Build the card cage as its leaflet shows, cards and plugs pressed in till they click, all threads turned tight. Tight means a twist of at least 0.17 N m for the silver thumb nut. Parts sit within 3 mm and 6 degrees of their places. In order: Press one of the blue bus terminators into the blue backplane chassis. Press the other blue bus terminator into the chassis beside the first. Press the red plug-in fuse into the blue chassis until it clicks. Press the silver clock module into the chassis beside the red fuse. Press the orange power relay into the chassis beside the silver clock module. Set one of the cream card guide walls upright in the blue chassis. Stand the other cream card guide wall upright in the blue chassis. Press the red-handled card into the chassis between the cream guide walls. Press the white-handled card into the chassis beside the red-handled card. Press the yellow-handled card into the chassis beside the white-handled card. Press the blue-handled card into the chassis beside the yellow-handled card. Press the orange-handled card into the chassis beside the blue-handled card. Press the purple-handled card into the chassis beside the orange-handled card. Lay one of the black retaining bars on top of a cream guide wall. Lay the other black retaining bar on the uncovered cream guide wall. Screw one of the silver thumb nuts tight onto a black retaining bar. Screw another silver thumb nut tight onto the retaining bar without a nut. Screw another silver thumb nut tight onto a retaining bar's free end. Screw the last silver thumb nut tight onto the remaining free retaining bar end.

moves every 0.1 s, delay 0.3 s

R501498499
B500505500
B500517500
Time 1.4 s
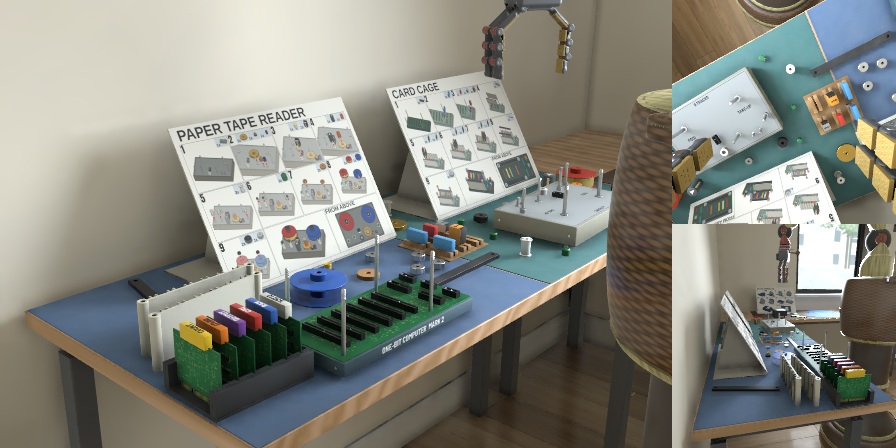C519 R586555620500600500407500462132e615408554

R500499499 B500530499
B500537499
B500534499
B500522500
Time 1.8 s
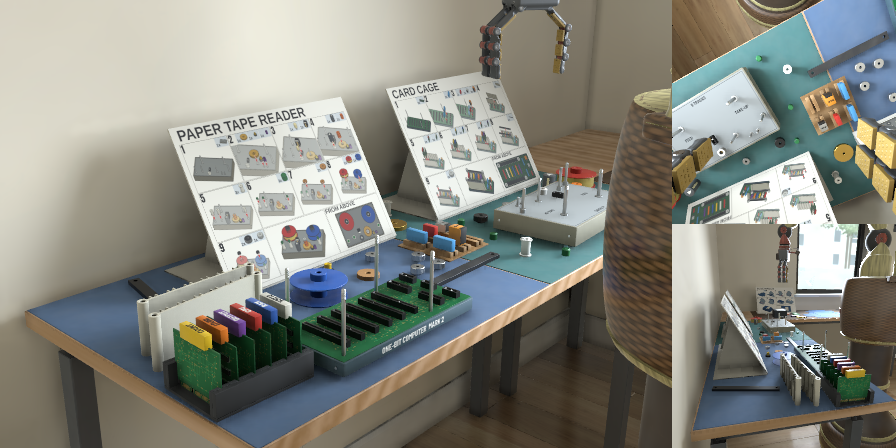C519 R582555618500600499407499462132e609408552

hold
hold
hold
hold
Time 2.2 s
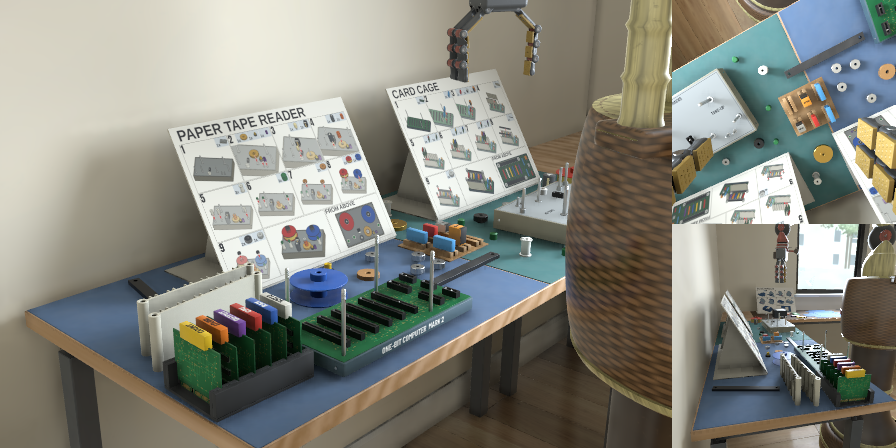C519 R570555613501600500407501462132e600409549

hold
hold
hold
hold
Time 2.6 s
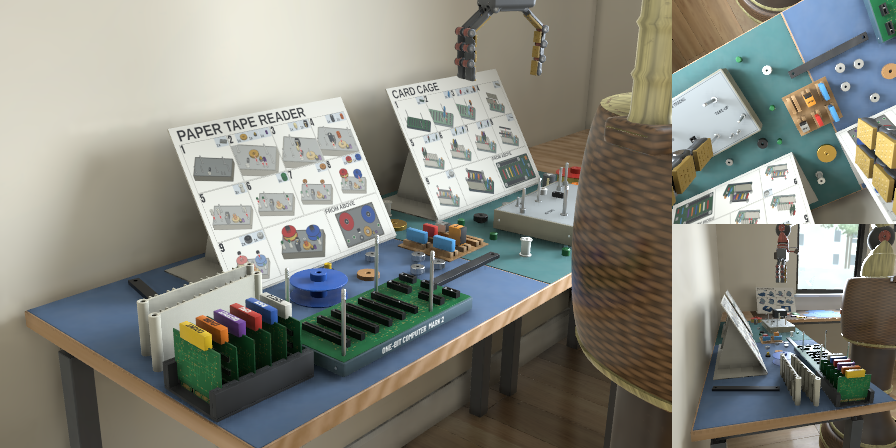C519 R572555614500600499407500462132e600409548

hold
R498504498500499500460
R492512495500497500460
R487526493500494500460
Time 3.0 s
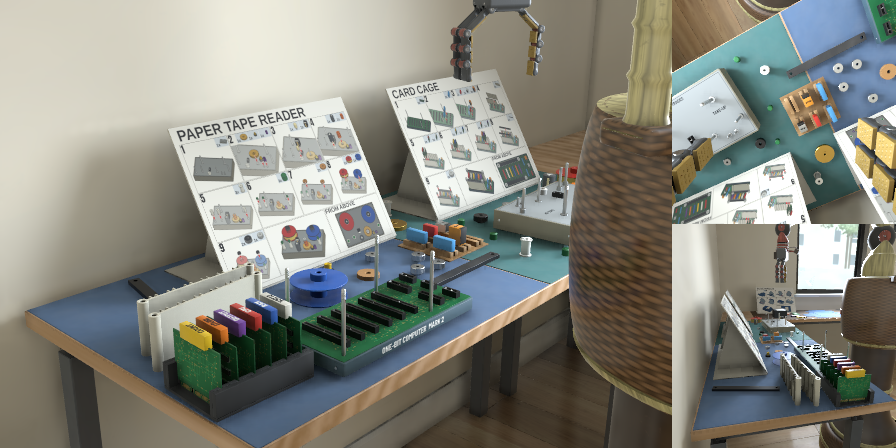C519 R572555614501600499407500462132e600409548

R485537493500491500500
R484547492501489501460
R484550492501488501460
R484551491501487501460
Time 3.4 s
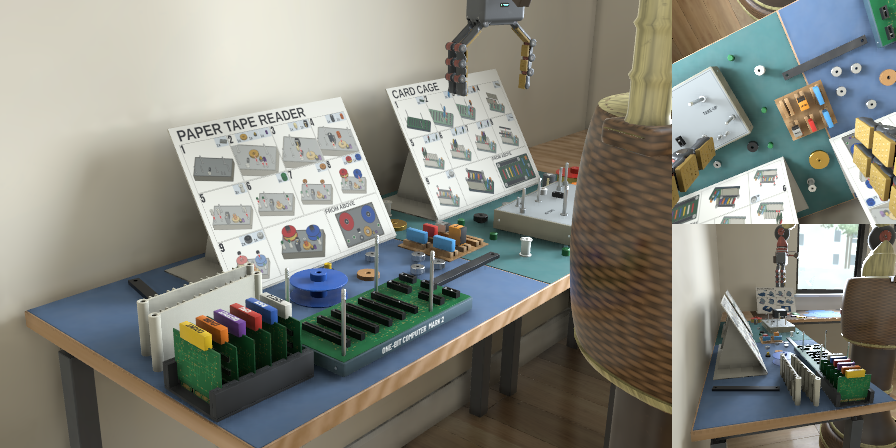C519 R567565612501600499411501455122e595414554

R482550491501487501460
R480550490501487501460
R480549490500488501460
R482546491500489501460
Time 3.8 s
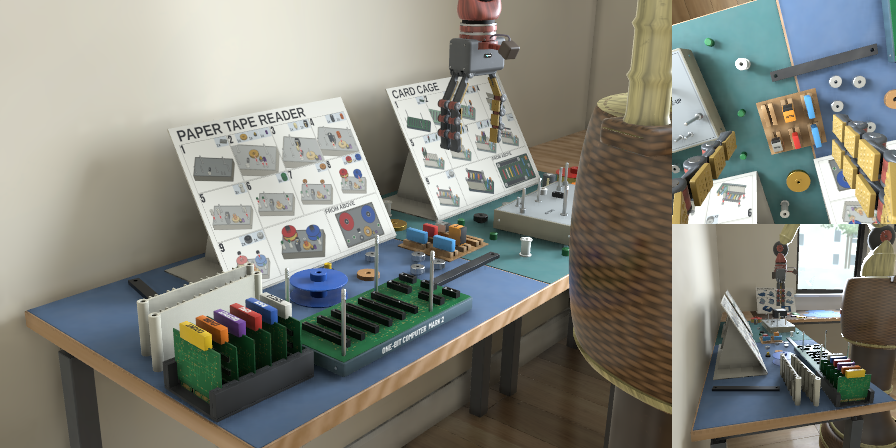C519 R559587609501600500420501440086e585427563

R487542493501491502460
R493534496501495502460
R499525498
R501512500
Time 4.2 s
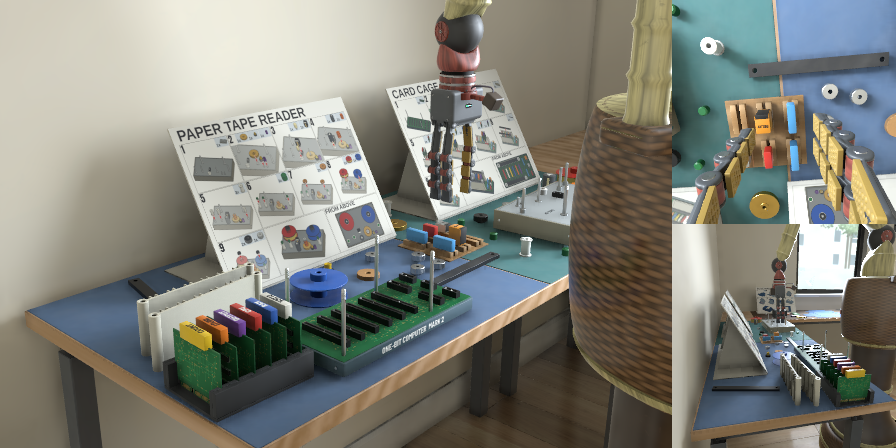C519 R552607606501600499430500428050e575442569

hold
hold
R501498499
hold
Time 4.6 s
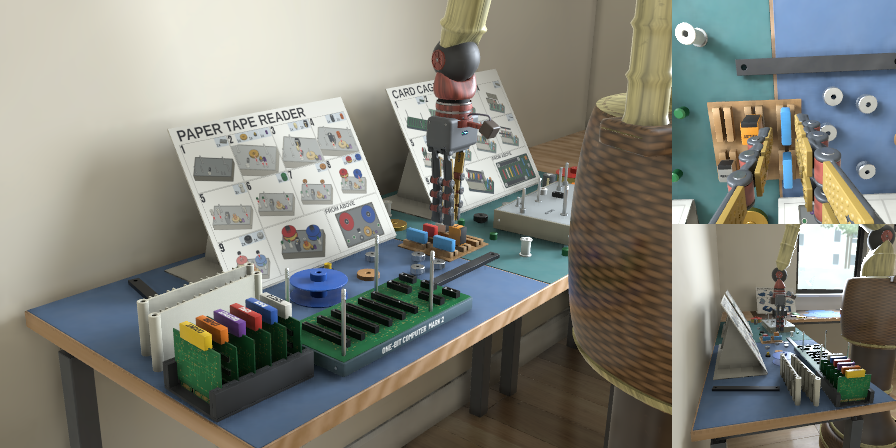C519 R551614605500600500431500427019e573448572

hold
hold
R501497499
hold
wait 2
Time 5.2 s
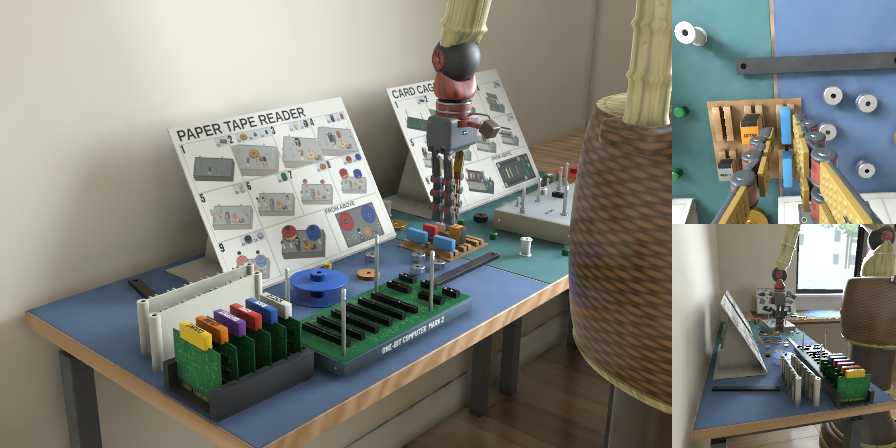C519 R551614605500600500431500427019e574447572

R501505499
R501513499
R501517499
R500515500
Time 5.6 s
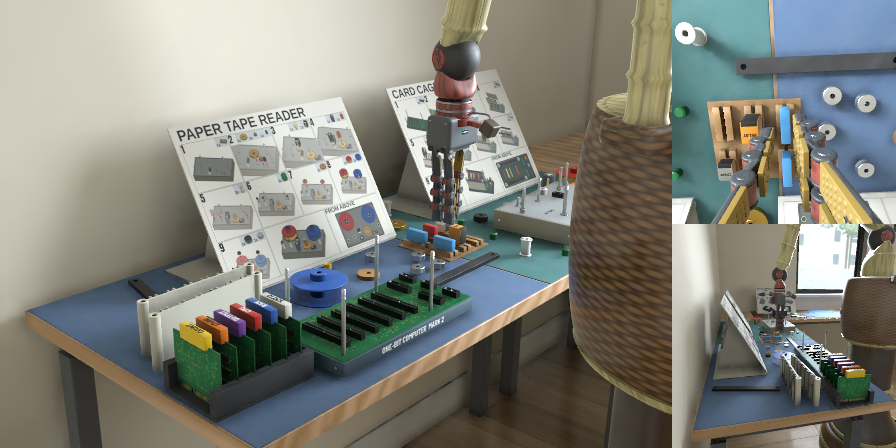C519 R551615605499600500431500427019e573448572

R501513499
R501512499
R501511499
R501509499
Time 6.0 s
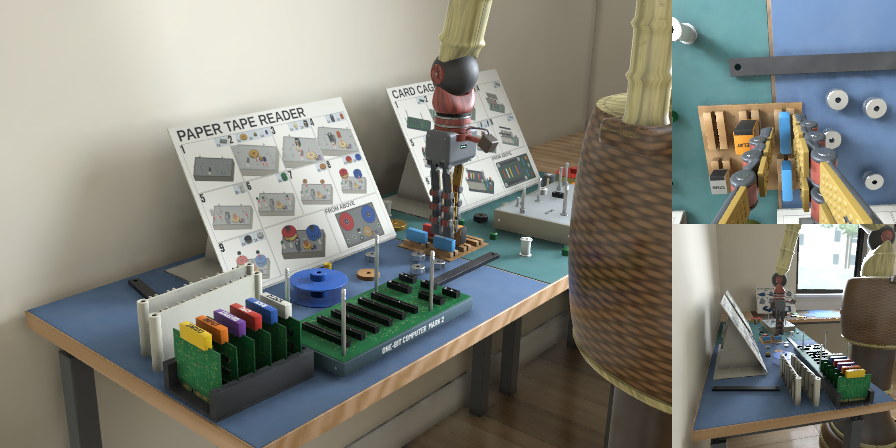C519 R551622605500600500431500427019e572454574

R501504500
hold
R501499499
hold
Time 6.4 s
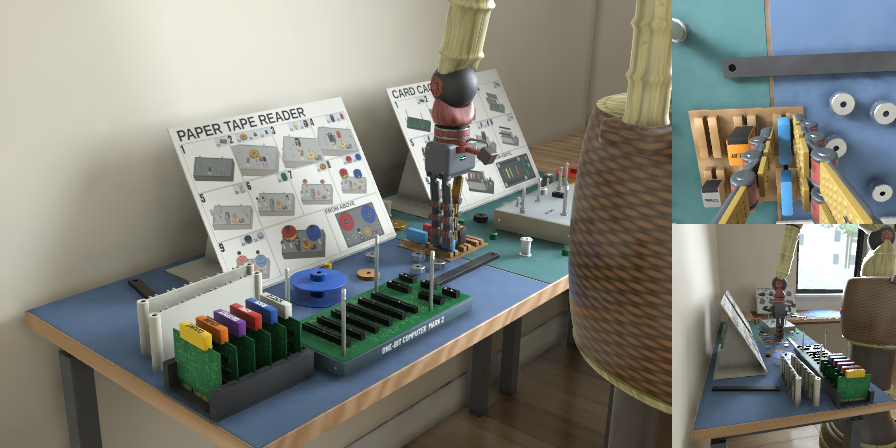C519 R551626605500600500431500427019e571458575

hold
hold
R501498500500500500481
hold
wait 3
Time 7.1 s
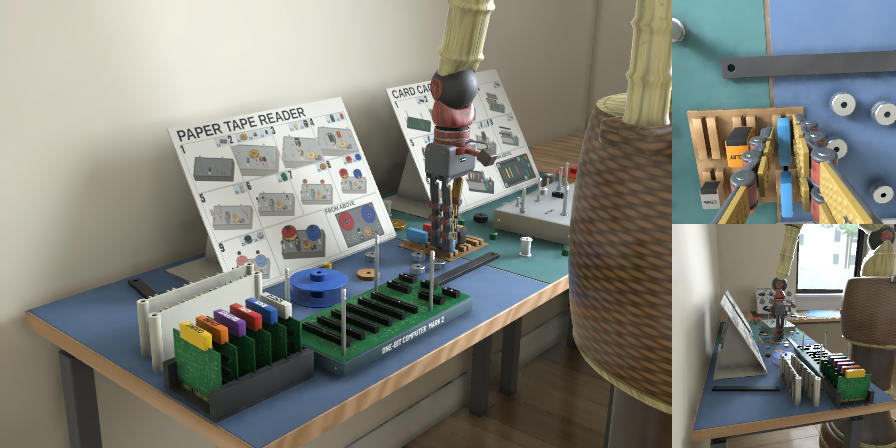C519 R551626605500600500431500427019e571458575

hold
hold
hold
hold
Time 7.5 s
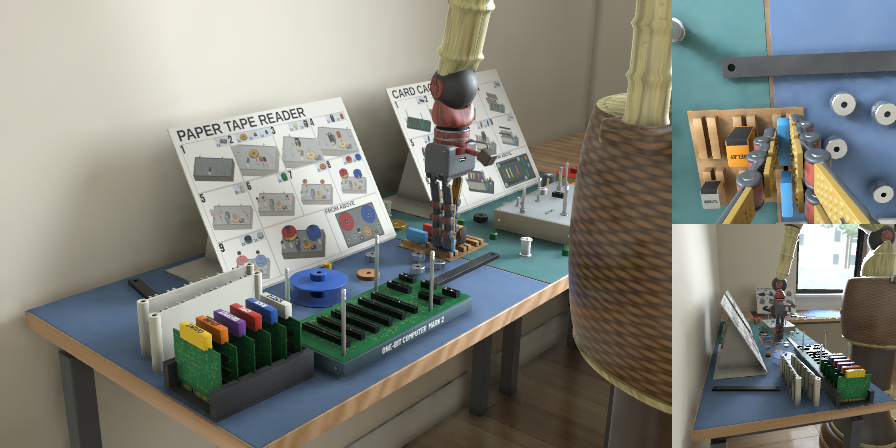C519 R551626605500600500431500427011e571458575

hold
R502493499
R502483499
R499471494
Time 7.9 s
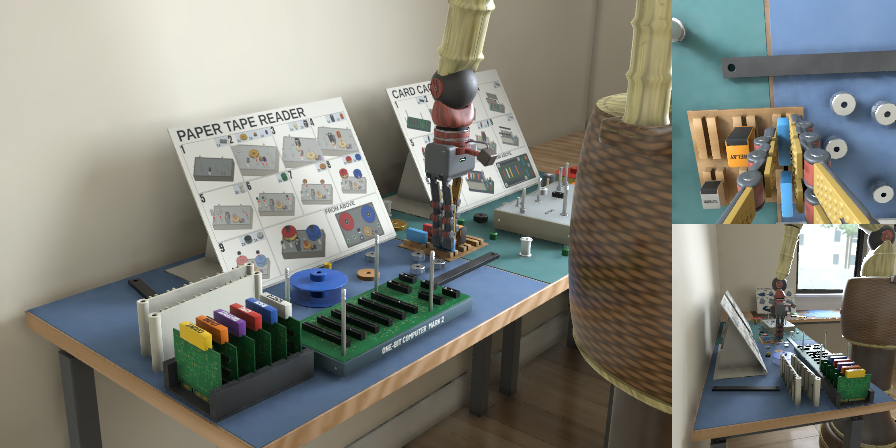C519 R551626605500600500431500427010e571458575

R494463485
R489463473
R484467462
R481473454
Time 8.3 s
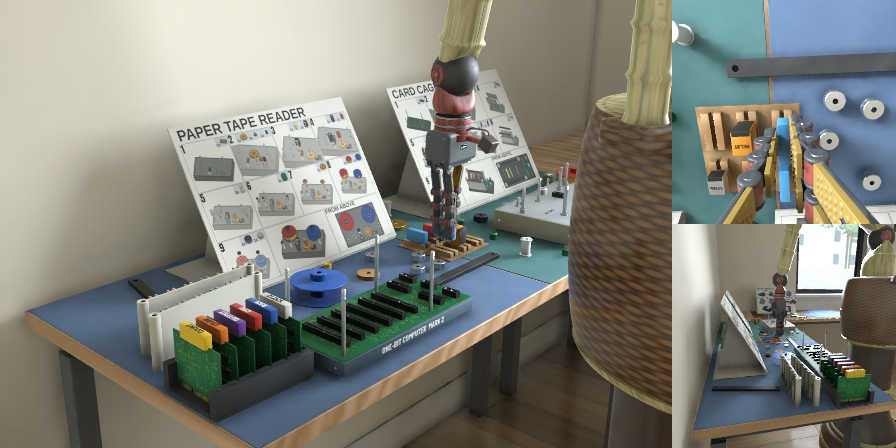C519 R550619603499600500431500427010e572452573

R479478451
R479480451
R479479451
R480477452
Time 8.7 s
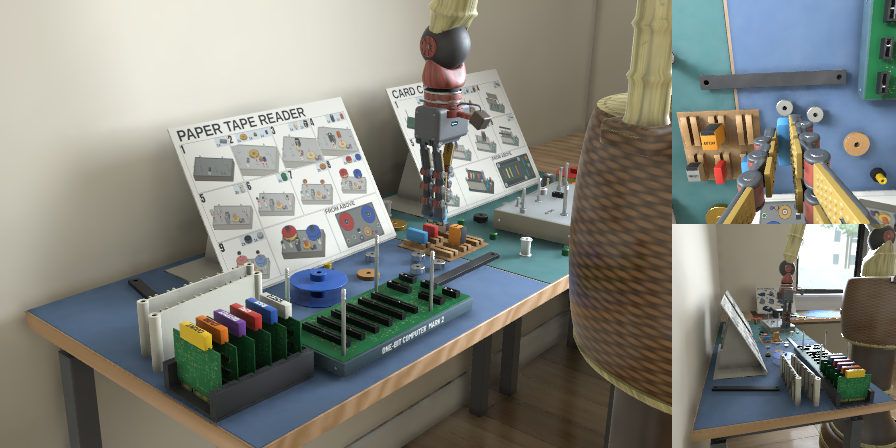C519 R542605585500600501431501427010e567437557

R480475452
R480475454
R481479457
R485490466
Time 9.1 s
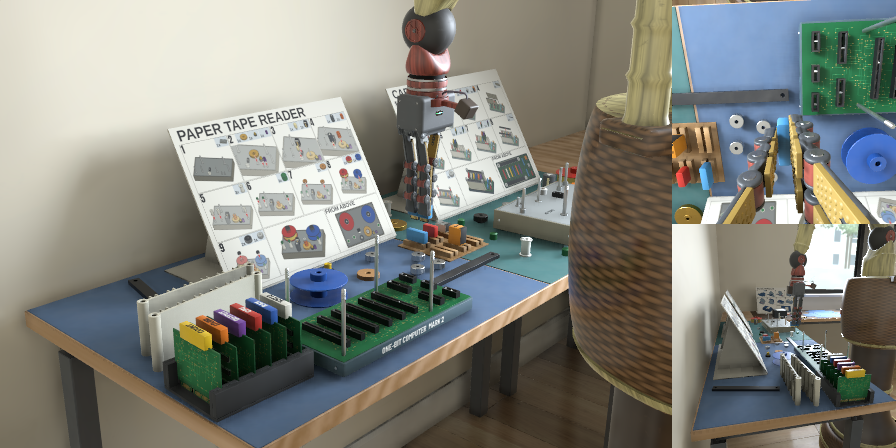C519 R533596565500600501431501427010e563429542

R491504480
R497511491
R500507498
hold
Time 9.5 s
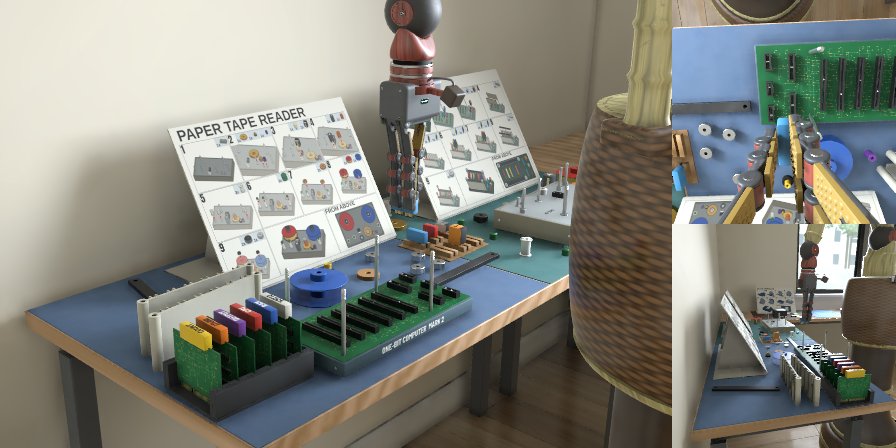C519 R526592551500600501431501427010e560425532

hold
hold
hold
R499506498
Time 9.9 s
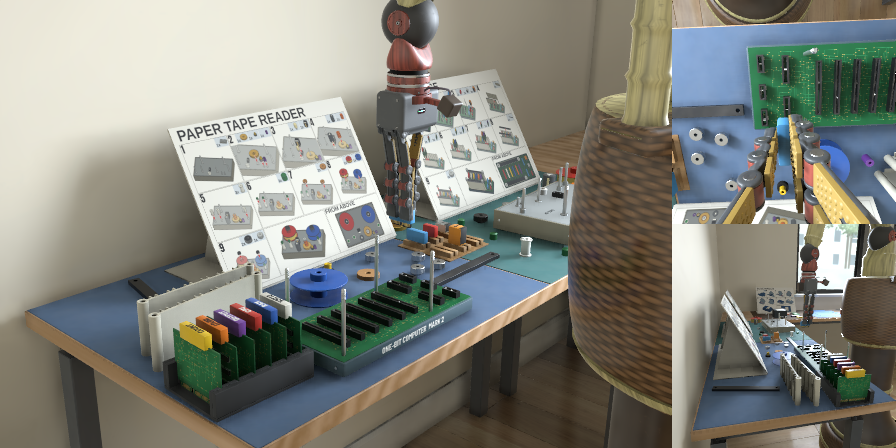C519 R526594551500600500431500427010e559427532

R499514496
R500524496
R500529499
R501532500
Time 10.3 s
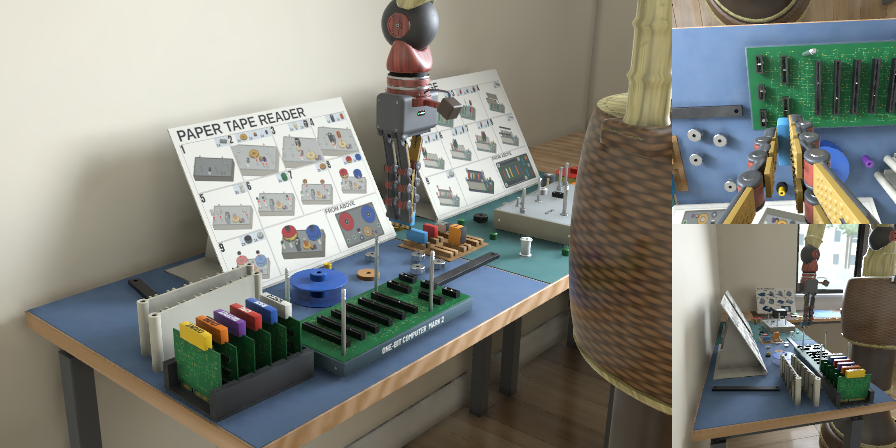C519 R526597550500600500431500427010e557429533

R501530500
R502525499
R502518499
R502508499
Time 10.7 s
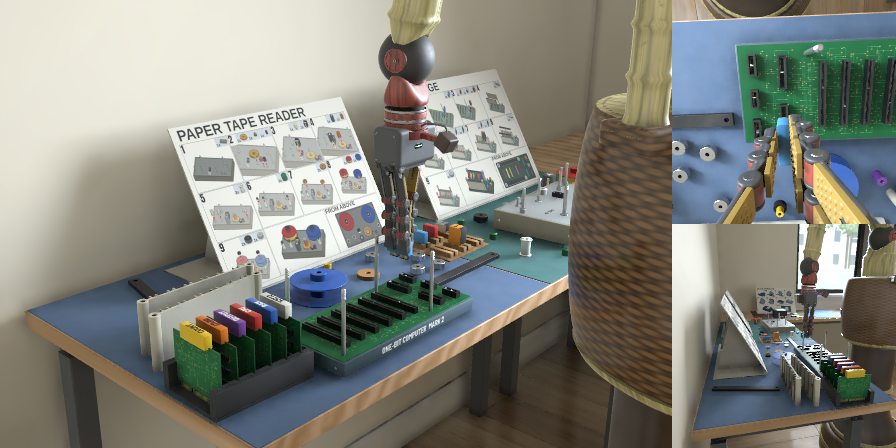C519 R525611550500600500431500427010e550440536

hold
hold
hold
R500502499
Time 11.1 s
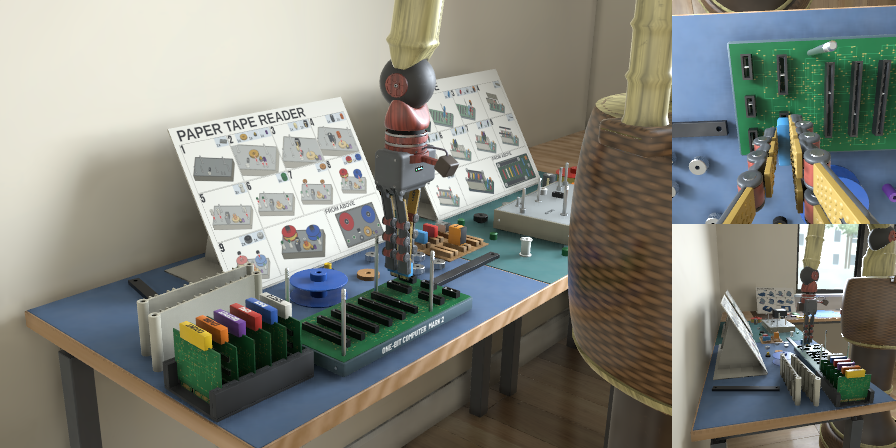C519 R526616550500600500431500427010e548445538

R500506499
R501507499
R502505499501500500500
R502504500
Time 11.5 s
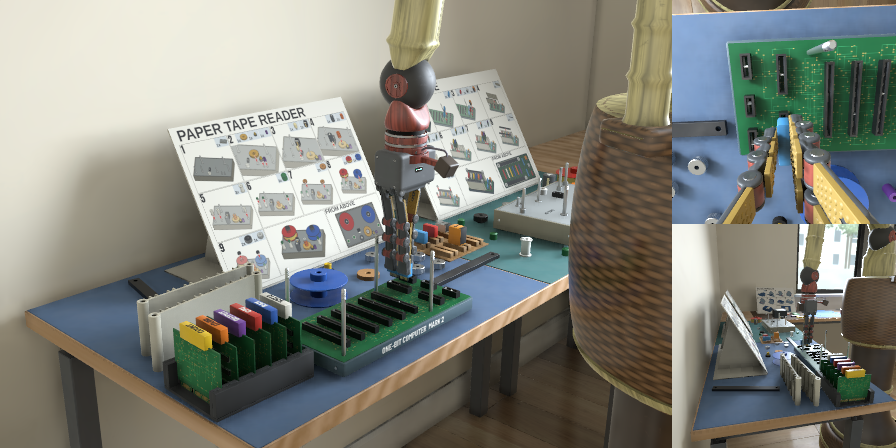C519 R525617550500600500431500427010e547446538

R501505499
R501508500
R501510500
R501512500
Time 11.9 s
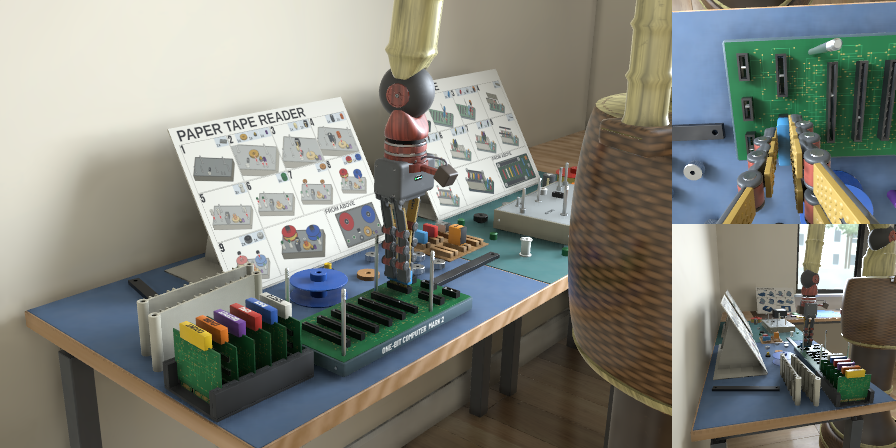C519 R525620549500600501431501427010e546448538

R501515500
R501516500
R501515500500500500500
R501510500
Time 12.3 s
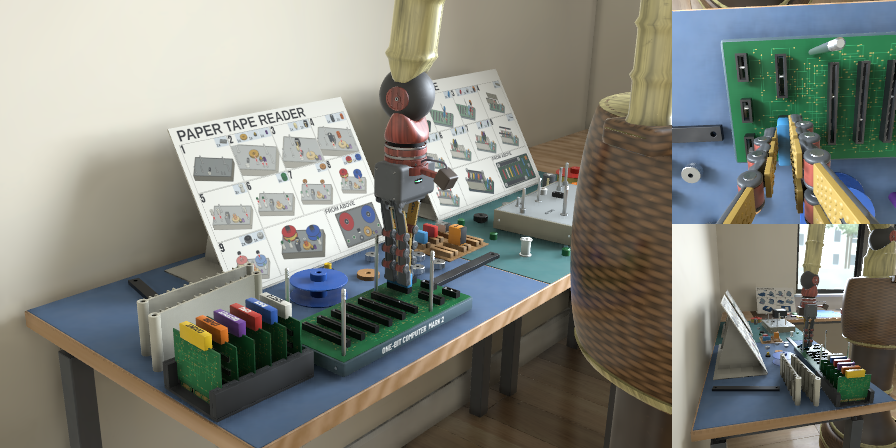C519 R525621549500600501431500427010e545449539

R501505500
R501504500
hold
hold
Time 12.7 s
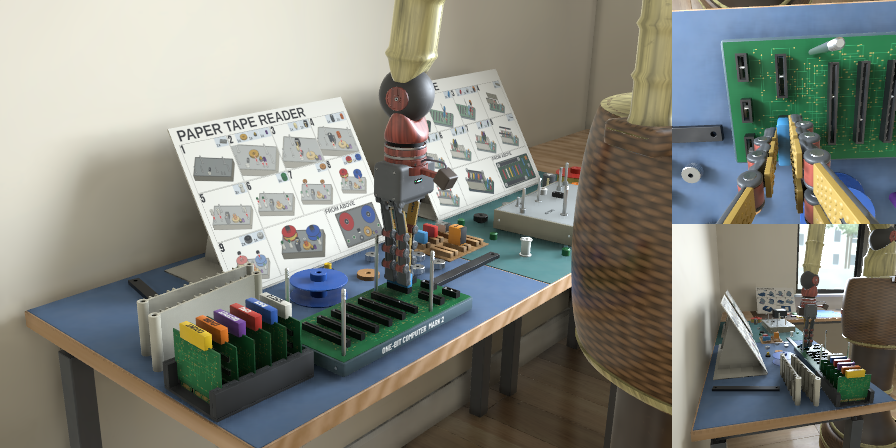C519 R525621549500600501431501427010e545450539

R501501500
R501498500
R501497500
hold
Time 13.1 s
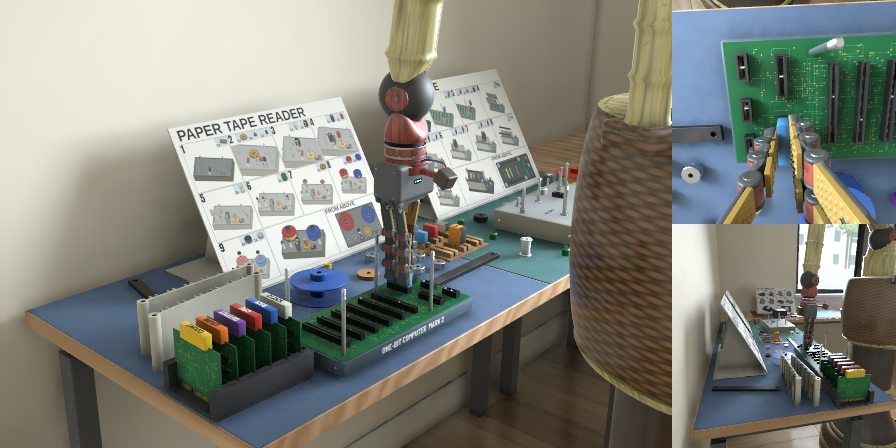C519 R525621549500600500431501427010e546449538

hold
R501498500
R501498500500500500510
R501498500500500500508
hold
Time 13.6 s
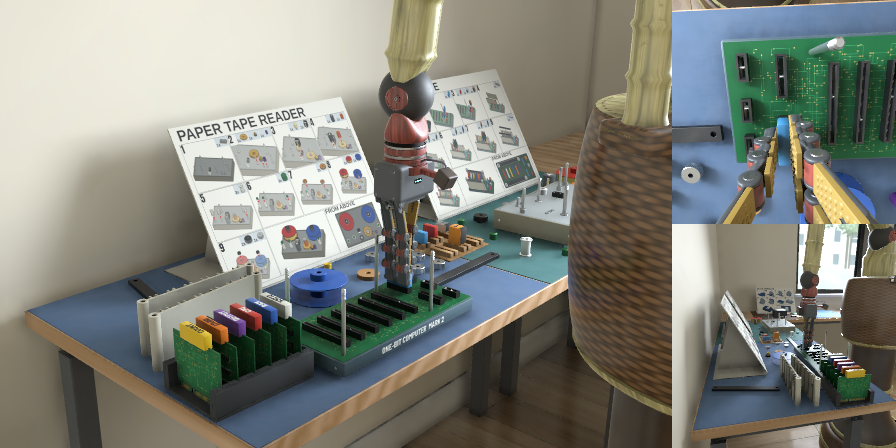C519 R525621549500600500431500427010e546449538

hold
R501499499
hold
R501497499
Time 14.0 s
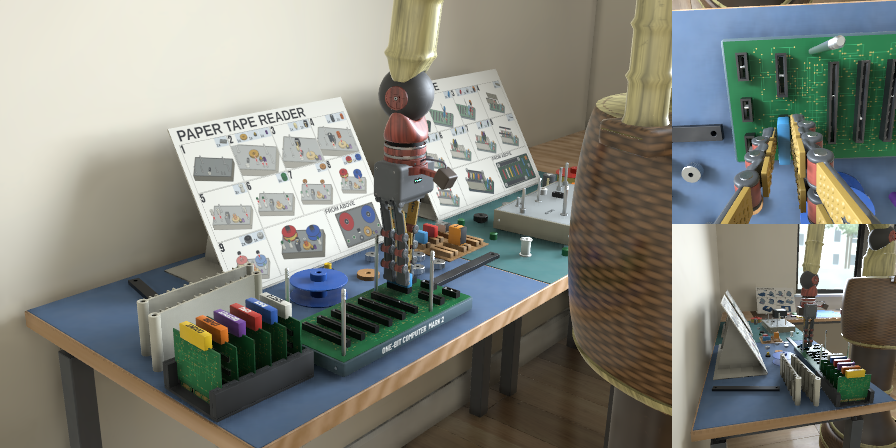C519 R525621550500600500431500427021e546449538

R502488499
R502477499
R501465500
R502456501
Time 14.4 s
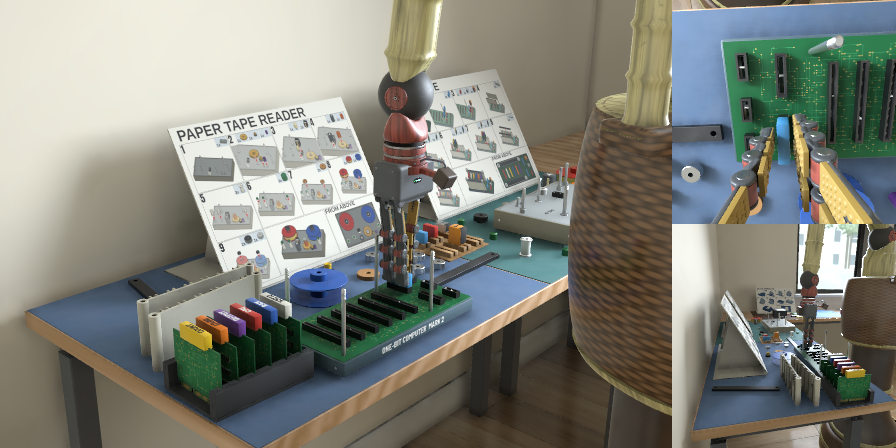C519 R525620550500600500431500427019e546449538

R502453507
R504459516
R506478532
R509497546
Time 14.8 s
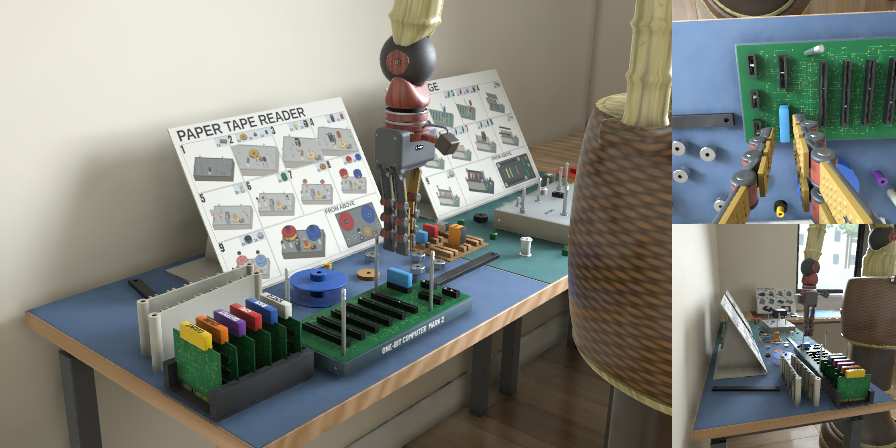C519 R526603550500600501431500427019e555434535

R510511553
R509513555
R510512553
R511509552
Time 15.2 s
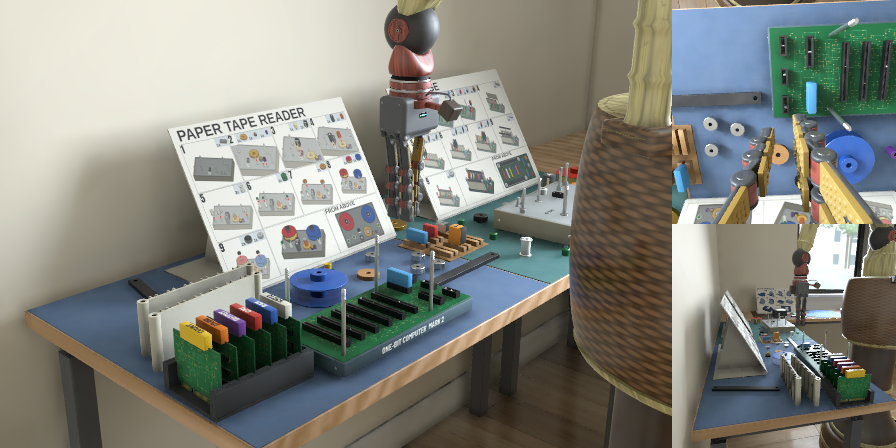C519 R528600567500600500431500427019e560433544

R511506553
R510504555
R510503555
R510504553
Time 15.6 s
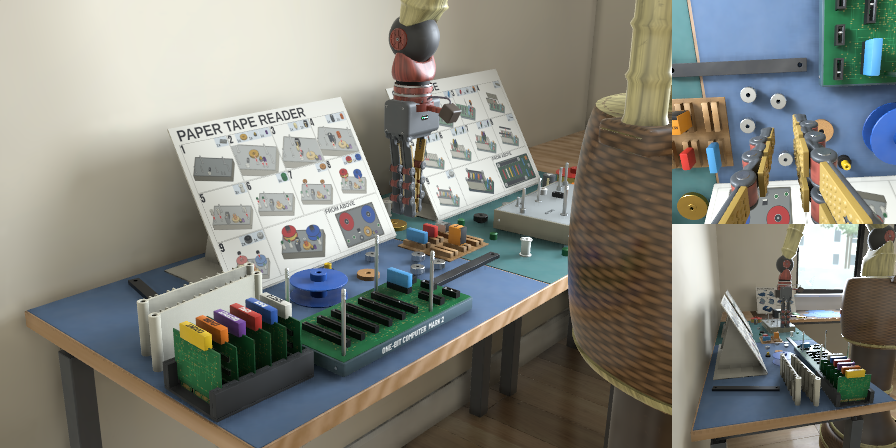C519 R532604589500600499431500427019e564440558

R509507548
R508513540
R505517524
R503519508
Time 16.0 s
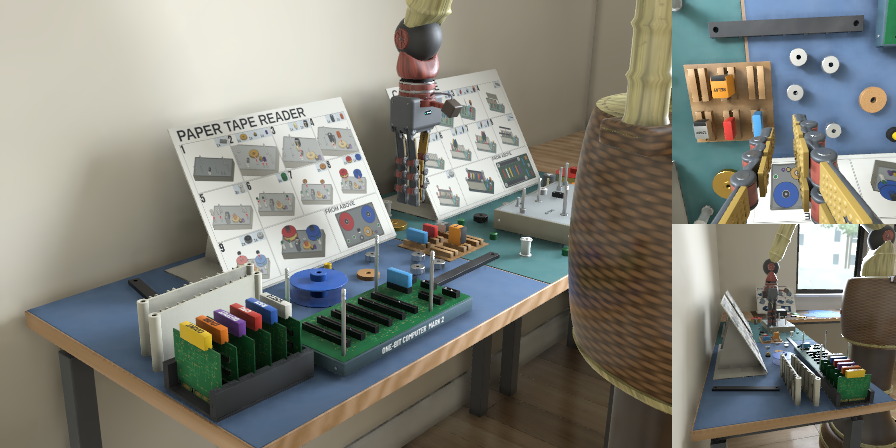C519 R535606609500600499431499427019e567444567

R501511500
R501503498
hold
hold
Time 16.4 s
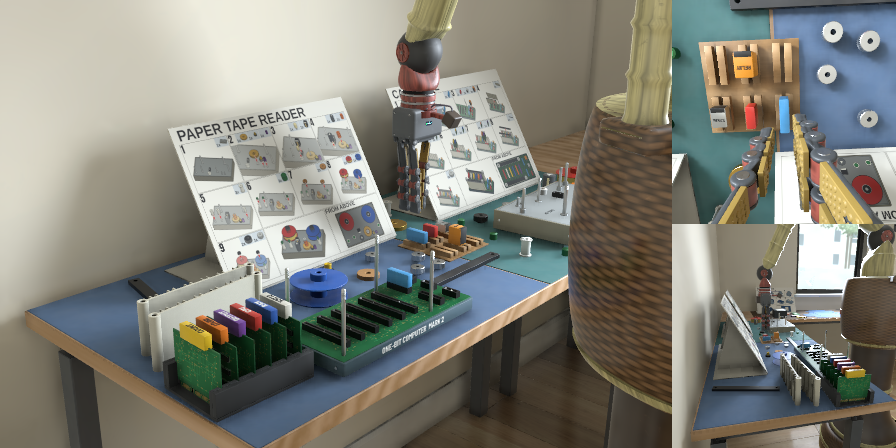C519 R537614618500600499431500427019e568454574

R501506500
R501513499500501500500
R502517499
R501516500
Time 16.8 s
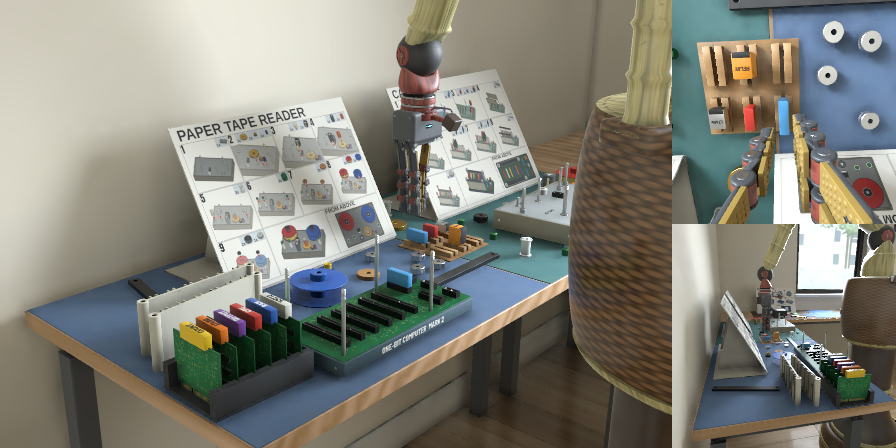C519 R537614618500600500431500427019e568454574

R501513499
R502512498
R501510500
R501509499
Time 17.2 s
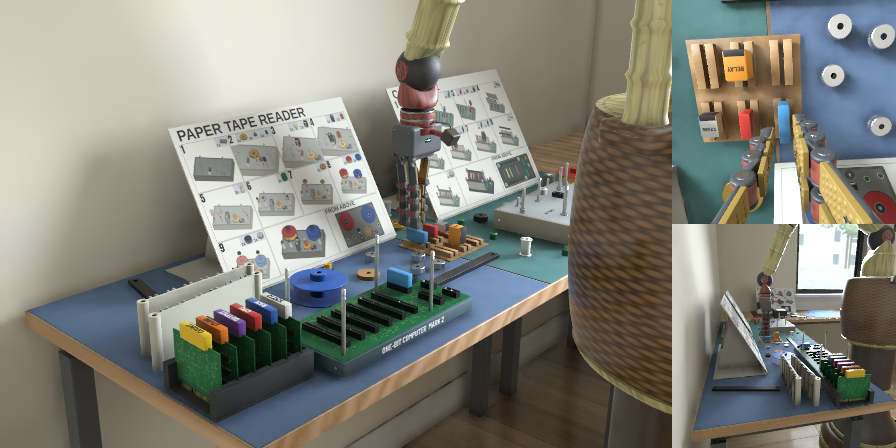C519 R537623618501600500431500428019e566460576

R501505500
hold
hold
hold
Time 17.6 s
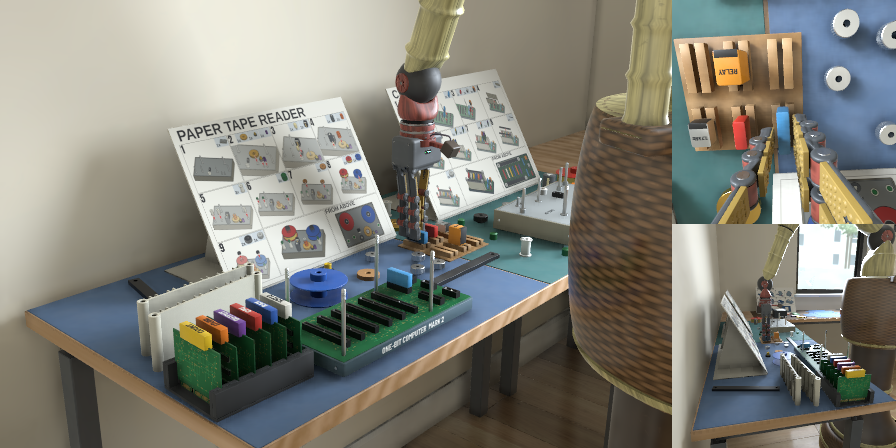C519 R537627618500600500431500428019e565464577

R501498499
R501498499500500501481
hold
R501498499500500500500
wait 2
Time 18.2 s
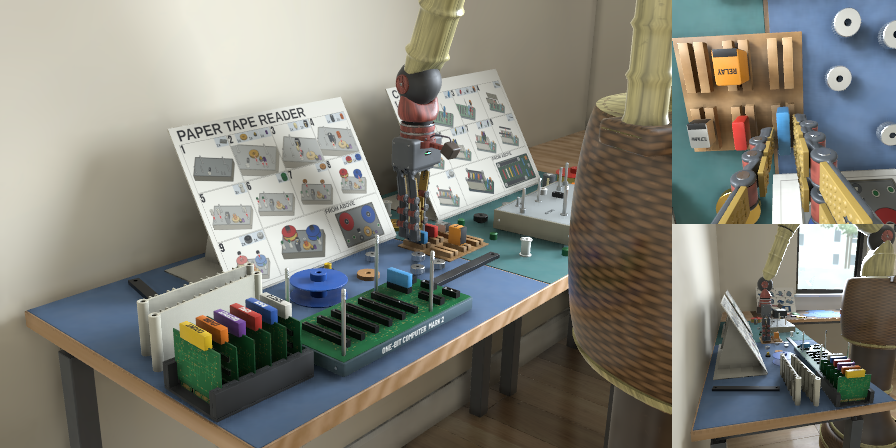C519 R537627618500600500431500428019e566464578

hold
hold
hold
hold
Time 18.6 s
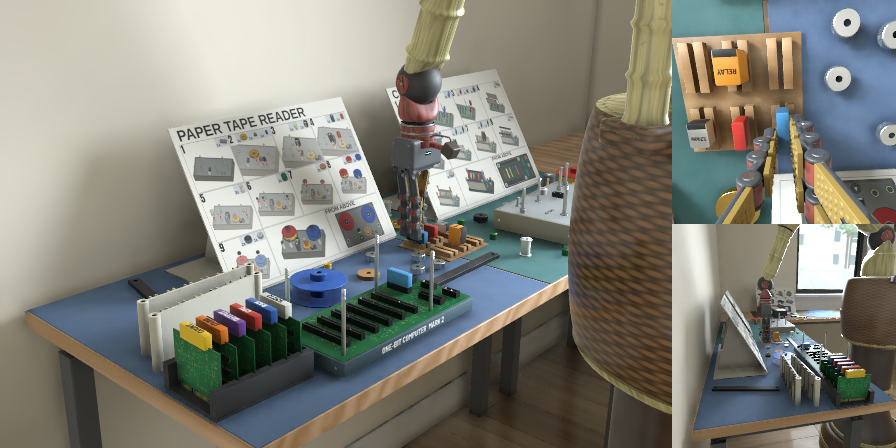C519 R537627618500600500431500428011e565464577

hold
R501497500
R501488500
R501478498
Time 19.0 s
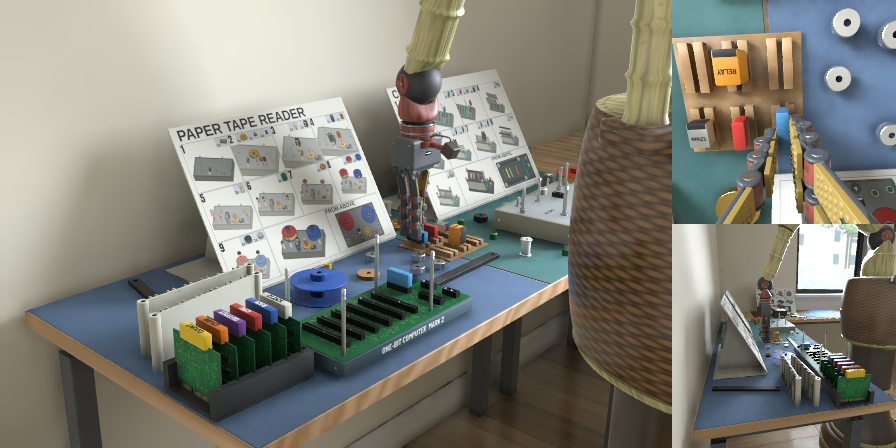C519 R537627618500600500431500428010e565464577

R501468490
R501465479
R501467465
R500473455
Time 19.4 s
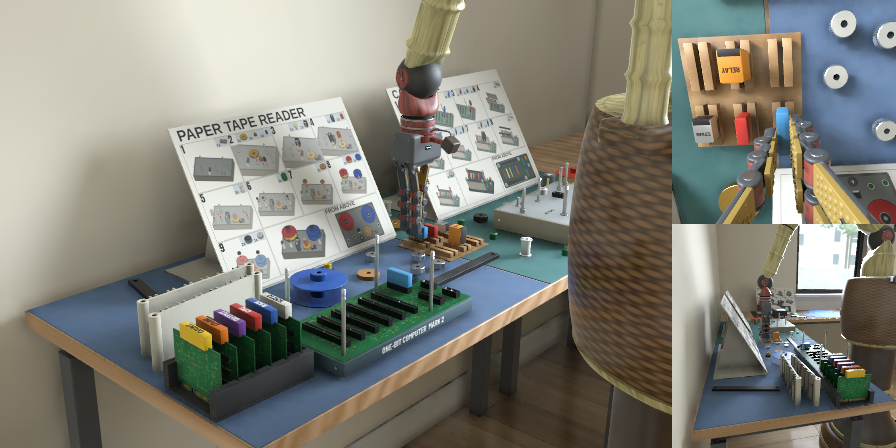C519 R537623618500600500431500428010e566460576

R500481448
R499484448
R500488446
R500490446
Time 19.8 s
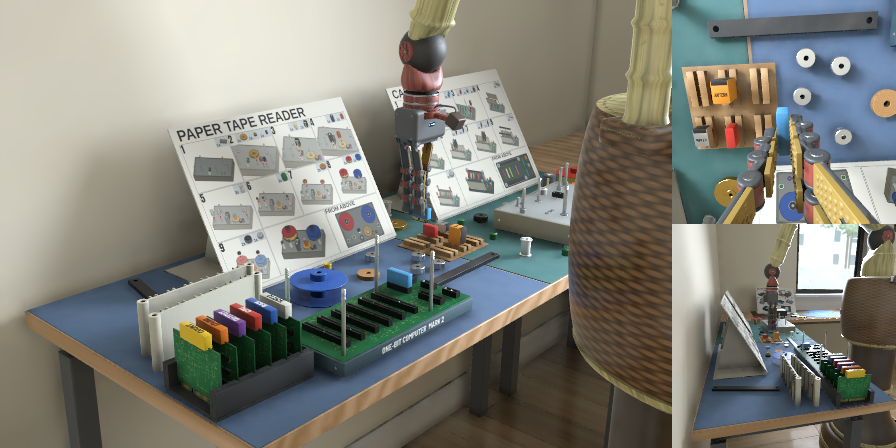C519 R537610605500600501431501428010e567446567

R500492445
R500491446
R500489446
R500487447
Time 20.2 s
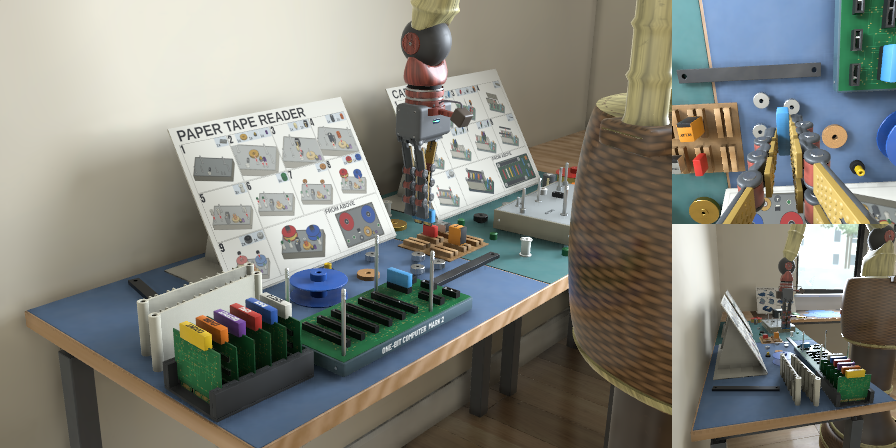C519 R536605580500600501431501428010e563436551

R500485447
R500486449
R500499456
R499515466e479512487
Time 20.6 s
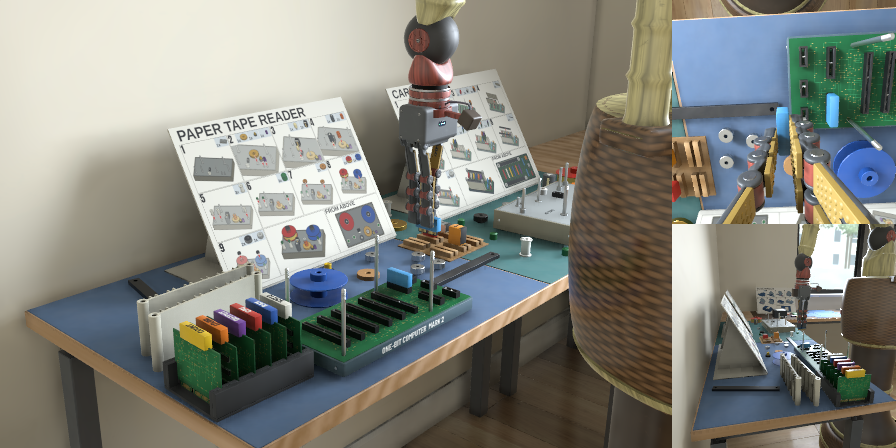C519 R535600558500600501431501428010e561430537

R500531480e473527500
R500538493e472535509
R501535500e479533511
R501524501
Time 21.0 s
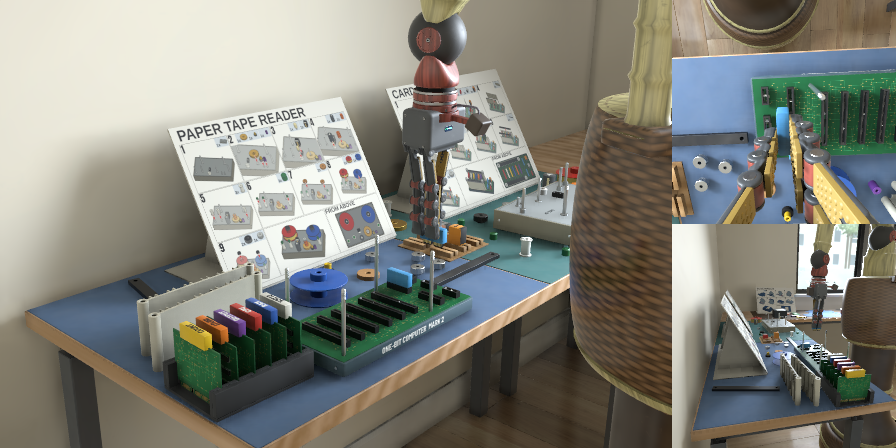C519 R535602541501600501431501428010e555433530

R502511499
hold
R501498499
hold
